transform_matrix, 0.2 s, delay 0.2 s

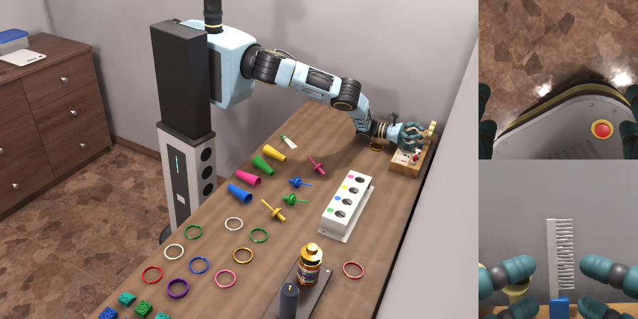R 488 -663 869, 19 -97 13, -98 -19 -3, 30, tips 19 -23 109, 19 23 109, -19 23 109, -19 -23 109. L 145 252 429, -8 23 -97, 82 -54 -19, 112, tips 19 66 131, 19 -66 131, -19 -66 131, -19 66 131. Base. Camera -891 -974 1665, 60 54 -59, 67 -74 0
right matrix: -0.055 -0.981 0.188 0.488 0.122 -0.193 -0.974 -0.663 0.991 -0.030 0.130 0.869; gripper: 0.030; thumb: 0.019 -0.023 0.109; index: 0.019 0.023 0.109; middle: -0.019 0.023 0.109; ring: -0.019 -0.023 0.109
left matrix: 0.563 0.823 -0.077 0.145 0.814 -0.535 0.227 0.252 0.146 -0.190 -0.971 0.429; gripper: 0.112; thumb: 0.019 0.066 0.131; index: 0.019 -0.066 0.131; middle: -0.019 -0.066 0.131; ring: -0.019 0.066 0.131
base: 0.000 0.000 0.000

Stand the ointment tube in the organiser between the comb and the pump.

right matrix: -0.117 -0.971 0.208 0.484 0.070 -0.217 -0.974 -0.638 0.991 -0.099 0.093 0.892; index: 0.019 0.022 0.109; middle: -0.019 0.022 0.109
left matrix: 0.563 0.823 -0.077 0.144 0.814 -0.535 0.226 0.252 0.145 -0.190 -0.971 0.429
